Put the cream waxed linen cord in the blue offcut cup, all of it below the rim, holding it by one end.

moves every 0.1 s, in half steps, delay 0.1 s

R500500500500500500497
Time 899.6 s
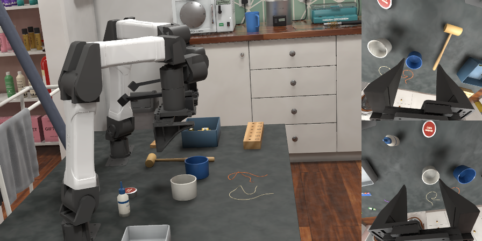C517 R480618588498600499505501600075 L483618638499600501506499600075

R514504500500500498500 L504500504500498500500
R536510500500498496496 L512500512500494500500
R564518500502496492500 L524500522500486500500
R588524501502494486495 L536500536500480500500
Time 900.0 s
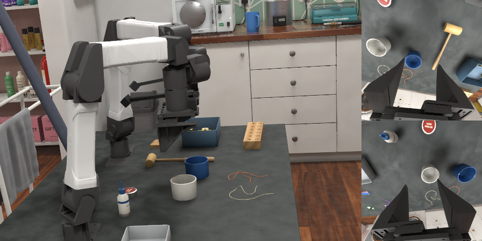C517 R484619588499600499505501600068 L485618640499600501504499600075

R604524501502492484500 L546500548500472500500
R612524501500492484495 L550500560500468500500
R616526501500492484500 L551500570500464500500
R616528499500492484496 L549498576500462500500
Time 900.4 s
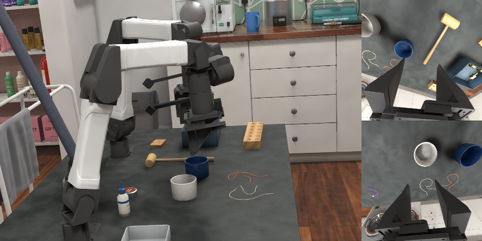C517 R506624589510599501499499600058 L495618652499600501480499598075

R616530501502492484500 L543498580500462500500
R616534501502494484496 L537496584498462500500
R612544501500494486500 L531496580498466500500
R608554499500494486497 L523496572500470500500
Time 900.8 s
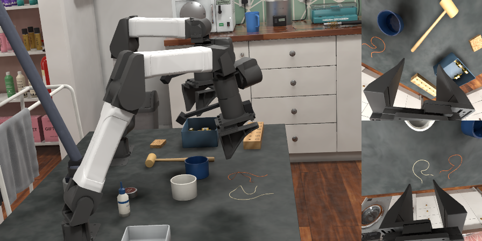C517 R527630590520598503494498600050 L503618667498600500456499590075

R604562499500492486500 L518496558500476498500
R596562499500494486500 L510496540500484498500
R584556499500496488500 L504496524500490500500
R566544499500496490500
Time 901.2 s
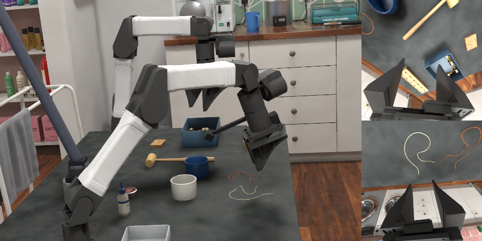C517 R543640590527596504491498600047 L506618675498600500445499584075

R544528498 L500496504
R526516498500498494497
R516510498500500496497
hold
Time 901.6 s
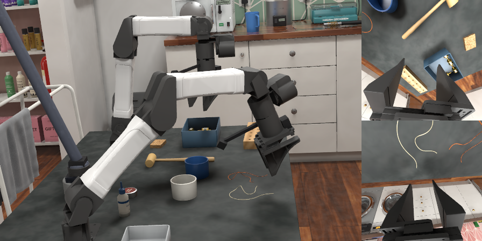C517 R550643590531595506489498599044 L506618676498600500445499583075

hold
hold
R494538492498500508487
R492558490498500512479
R492566490498500514500
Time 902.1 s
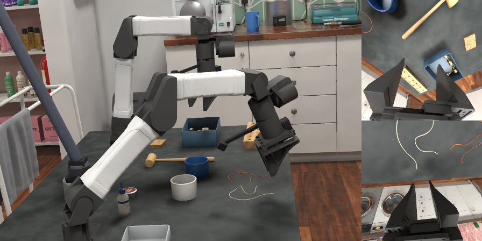C517 R550644590530595506489498599031 L506618676498600500445499583075

R496558494498500510500
R496548494498500508500
R496542494498500508497
R498540496500500508500
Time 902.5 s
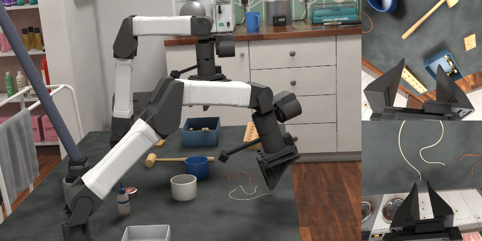C517 R549653589525597504489498599023 L506618676498600500445499583075

R500544498
R500552498500498504500
R500568498498498504500
R502572496
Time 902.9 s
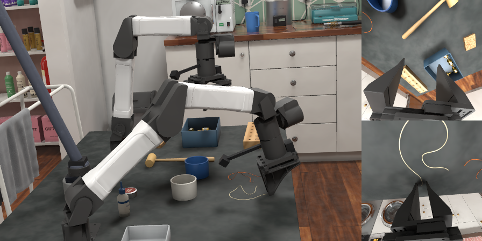C517 R549657589523597504489498599020 L506618676498600500445499583075

R502572496498500506480
hold
hold
hold
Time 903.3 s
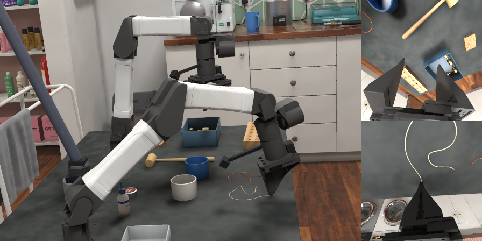C517 R549657587522597503490500599000 L506618676498600500445499583075

R502566514
R502544516504498502500
R502516516504498498500
R502488516506498496500
R502464516506498494500
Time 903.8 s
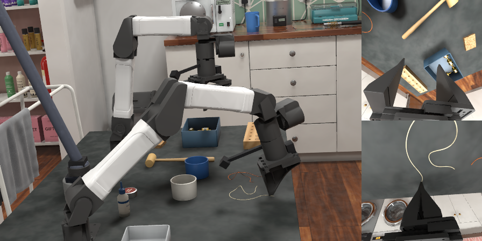C517 R549656587523597503490500599000 L506618676498600500445499583075

R502446516506498492500
R504432516
R508438514
R510452510508500490500
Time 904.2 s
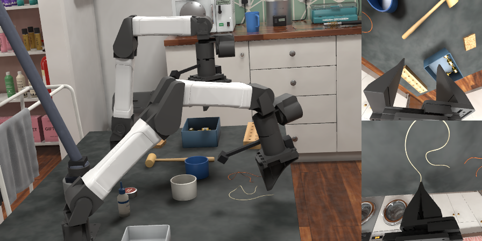C517 R549651588524597504489499599000 L506618676498600500445499583075

hold
hold
R500504498500500500500
hold
